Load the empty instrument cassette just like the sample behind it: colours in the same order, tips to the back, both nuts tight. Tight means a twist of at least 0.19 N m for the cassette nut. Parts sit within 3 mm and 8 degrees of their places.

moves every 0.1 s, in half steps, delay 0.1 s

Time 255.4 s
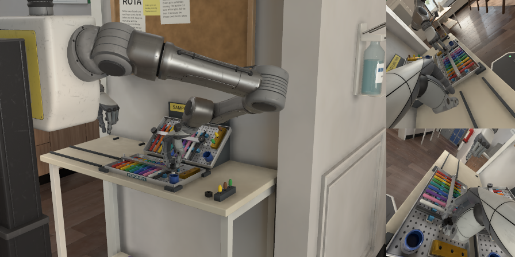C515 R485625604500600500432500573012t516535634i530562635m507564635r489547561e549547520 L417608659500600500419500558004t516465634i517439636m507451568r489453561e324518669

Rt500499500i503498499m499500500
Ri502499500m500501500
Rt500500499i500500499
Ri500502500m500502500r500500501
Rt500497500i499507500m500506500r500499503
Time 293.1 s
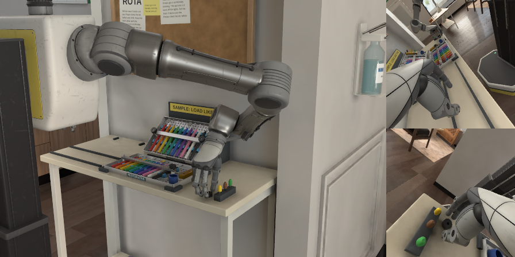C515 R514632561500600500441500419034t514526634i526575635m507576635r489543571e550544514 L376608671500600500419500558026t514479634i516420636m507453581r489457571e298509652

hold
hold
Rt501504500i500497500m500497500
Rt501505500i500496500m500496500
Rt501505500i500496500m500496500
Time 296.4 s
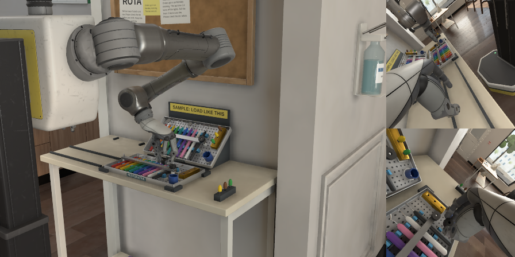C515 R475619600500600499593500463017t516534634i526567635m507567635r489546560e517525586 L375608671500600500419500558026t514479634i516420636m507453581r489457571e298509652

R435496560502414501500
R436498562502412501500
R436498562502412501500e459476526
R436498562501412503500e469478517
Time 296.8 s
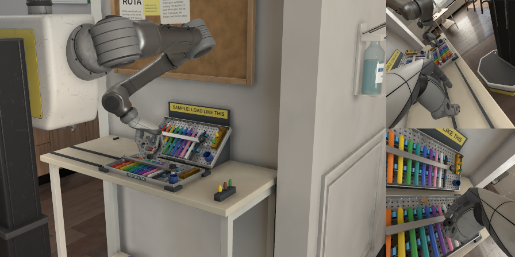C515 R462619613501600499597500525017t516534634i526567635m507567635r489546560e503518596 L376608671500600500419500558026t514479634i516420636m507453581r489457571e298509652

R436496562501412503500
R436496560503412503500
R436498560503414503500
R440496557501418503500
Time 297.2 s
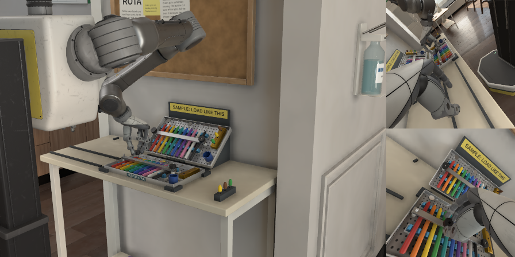C515 R449619627501600499563500578017t516534634i526567635m507567635r489546560e496512599 L376608671500600500419500558026t514479634i516420636m507453581r489457571e298509652

R448496552501428503500
R463500538503446503500
R480506521502470505500
R491508507501486504500
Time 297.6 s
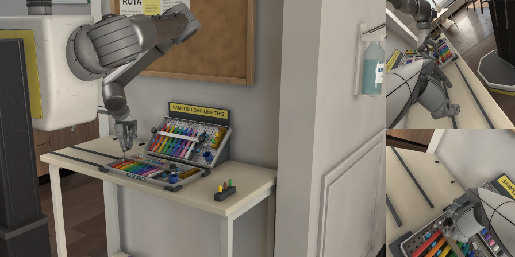C515 R438619638502600499517500599017t516534634i526567635m507567635r489546560e493507600 L375608671500600500419500558026t514479634i516420636m507453581r489457571e298509652

hold
hold
hold
R499500497
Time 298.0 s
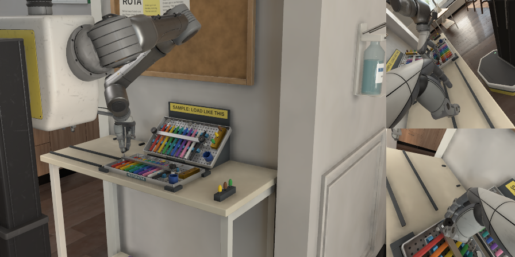C515 R436621639501600499510501599017t516534634i526567635m507567635r489546560e493508600 L376608671500600500419500558026t514479634i516420636m507453581r489457571e298509652

R499504497
R498506499
R499508497
R501510498
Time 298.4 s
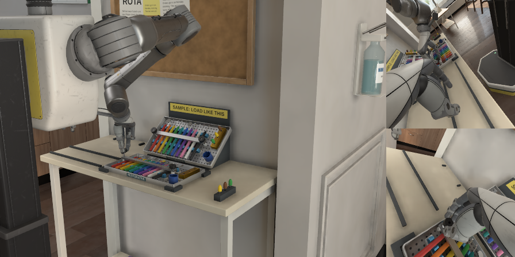C515 R436622639500600499510500599017t516534634i526567635m507567635r489546560e493509600 L376608671500600500419500558026t514479634i516420636m507453581r489457571e298509652

R501512498
R501512498
R501508498
R501504498
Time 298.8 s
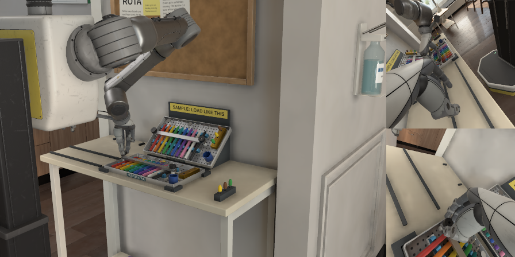C515 R436624639500600499511501599017t516534634i526567635m507567635r489546560e493511601 L376608671500600500419500558026t514479634i516420636m507453581r489457571e298509652

hold
hold
R501500498502524501500t503521493i498490497m500492497r500500501
R501500498502552501500t505534485i497483494m499486494
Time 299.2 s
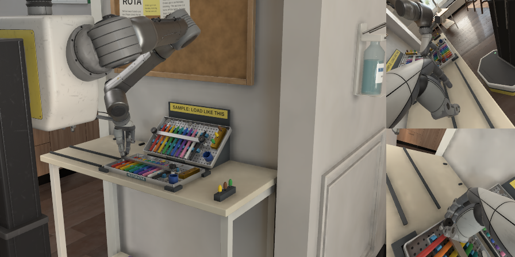C515 R436625639500600500512500599017t516534634i526567635m507567635r489546560e493512601 L376608671500600500419500558026t514479634i516420636m507453581r489457571e298509652

R500500500500582500500t505539481i497481492m499483492
R500500500500600500500t505539481i497480492
R500498500501610498500t505538481r500500499
R499498502501612498500t505539481e453578507
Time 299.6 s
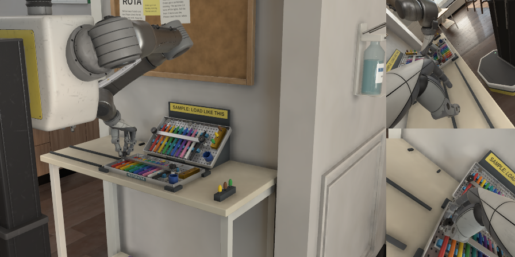C515 R436625639500600500573500568014t516535634i527565634m507566634r489546561e484523604 L375608671500600500419500558026t514479634i516420636m507453581r489457571e298509652

R499498502500612500500t505538481e473610493
R502498501500612500500t505538481m499483492e476618485
R503500499500612500500t505538482
R503500499501612498500t505538482e453554496
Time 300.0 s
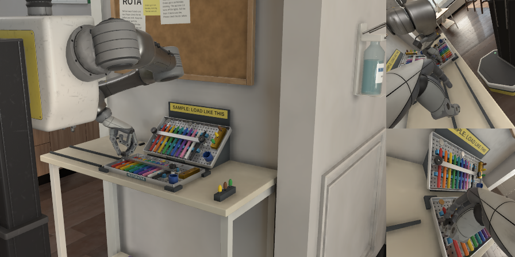C515 R436625639499600499600501506013t516536634i527564634m506566635r489546560e481539602 L376608671500600500419500558026t514479634i516420636m507453581r489457571e298509652

R501500496501612498500t505538481e454518503
R501498496500612500500t505538482e461500508
R501498496500612500500t505538482e475500504
R501498496502612501500t505538482e492508499
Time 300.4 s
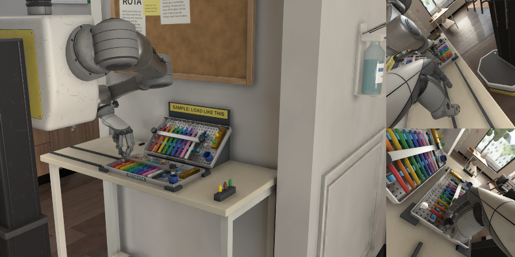C515 R436625639500600500574500433013t516536634i527565635m506566635r489546560e473545602 L375609671500600500419500558026t514479634i516420636m507453581r489457571e298509652

R501498496502612501500t505538482e510512495
R501498496501610503500t505538482
R501498496501612503500t506538482
R499498496499612502500t505537482i495481492
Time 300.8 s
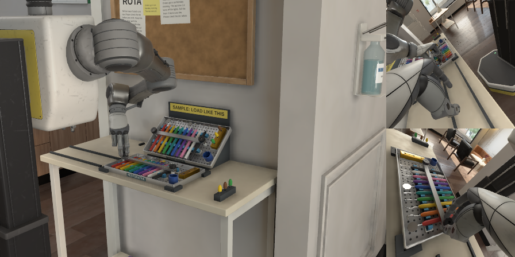C515 R436625639500600500503500400013t516536634i527565635m506566635r489546560e476548601 L376608671500600500419500558026t514479634i516420636m507453581r489457571e298509652

R499498496499612502500t505537482
R499498496501612503500t506538482
R499498497501610503500t506538482
R499498497501610503500t506538482
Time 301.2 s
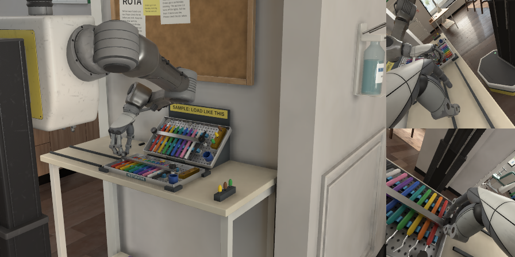C515 R436625639501600500430501428013t516536634i527565635m506566635r489546560e492555593 L376608671500600500419500558026t514479634i516420636m507453581r489457571e298509652

R499498497501612503500t506538482e585540428
R498498499501610503500t506538482
R498498499501610503500t506538481
R498498499502608501500t506538481i495480492
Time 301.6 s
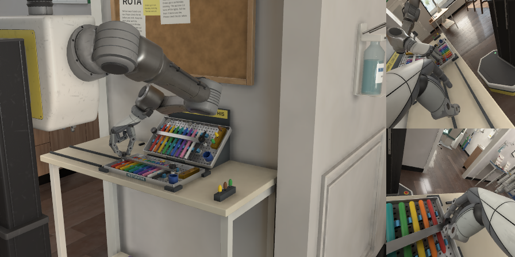C515 R436625639501600500400501499013t516536634i527565635m506565634r489546560e510562579 L376608671500600500419500558026t514479634i516420636m507453581r489457571e298509652

R498498499502592501500t506538481
R499498502503568503500t506538481
R499498502501538503500t506538481
Rt506539481m500485492
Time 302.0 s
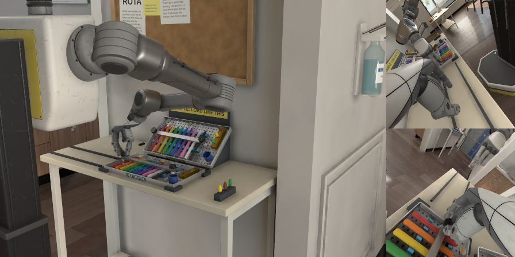C515 R436625639500600500417500555013t516535634i527565635m506565634r489546560e520558572 L376608671500600500419500558026t514479634i516420636m507453581r489457571e298509652

R499498502500502500500t506539481
Rt506539481
Rt504530488i496486495m499488495
Rt501511497i499495498m500496498
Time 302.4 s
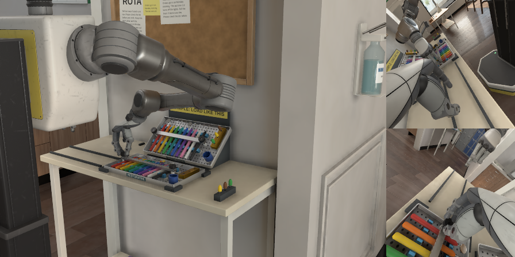C515 R436625639499600500418500558014t516535634i526565635m507565634r489546560e521558571 L376608671500600500419500558026t514479634i516420636m507453581r489457571e298509652

Rt500499500i501500500m499500500
Ri501500500m500501500
Ri500501500m500501500
Rt500501499i499502500m501502500
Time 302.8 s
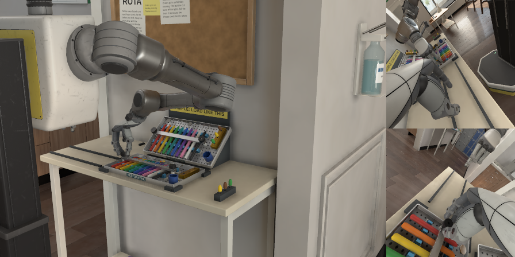C515 R436625639499600500418499558019t515531635i527566635m506566635r489546560e521558571 L375608671500600500419500558026t514479634i516420636m507453581r489457571e298509652

Rt500500499i499504500m500503500
Rt499496499i499508500m500507500r500499503
Rt499492499i499510500m500510500r500498506
Rt499492500i500508500m500509500r500497507
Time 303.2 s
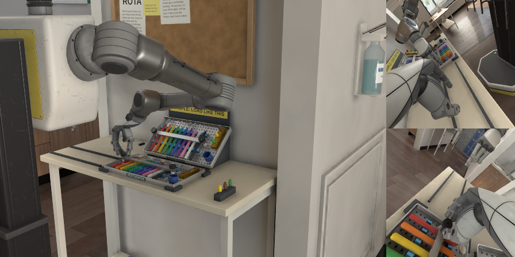C515 R436625639500600500418500557026t515529634i526572635m507571635r489546562e521558571 L376608671500600500419500558026t514479634i516420636m507453581r489457571e298509652

Rt499495500r500499506
Rt500499501m500502501r500500505
R501498496500496500500r500500503
R501498496501476498500
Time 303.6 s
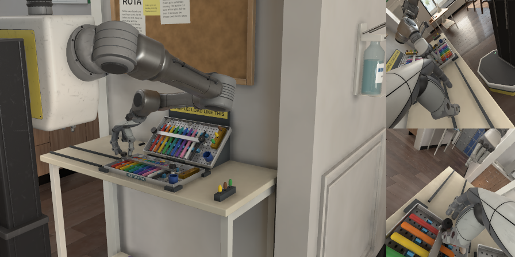C515 R436625639500600500418500557039t514523634i526578635m507579635r489544570e521558571 L376608671500600500419500558026t514479634i516420636m507453581r489457571e298509652

R499500496501450498500r500500501
R501500498500422500500
R501500498499402502500
R499498497499392502500
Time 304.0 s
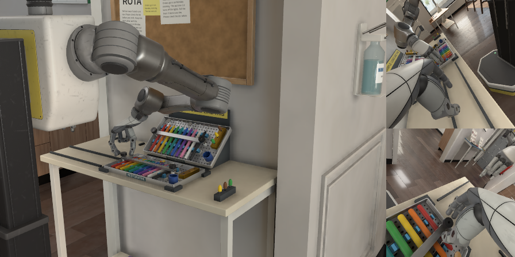C515 R436625639501600500402500519039t514523634i526578635m507579636r489544571e518560574 L376608671500600500419500558026t514479634i516420636m507453581r489457571e298509652

R499498497500388500500
R499498497501388498500
R499498497501388498500
R501498498499390497500
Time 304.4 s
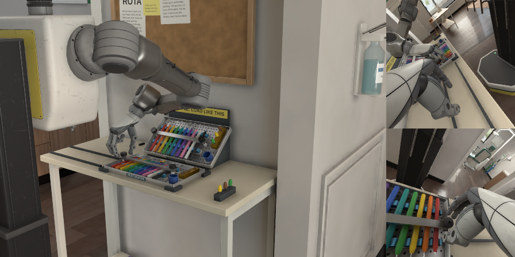C515 R436625639499600501418500443039t514523634i526578635m507578636r489544571e503559586 L376608671500600500419500558026t514479634i516420636m507453581r489457571e298509652

R501496498499390497500
R499496497499388496500e395440559
R501496496501388496500
R503496497501388496500
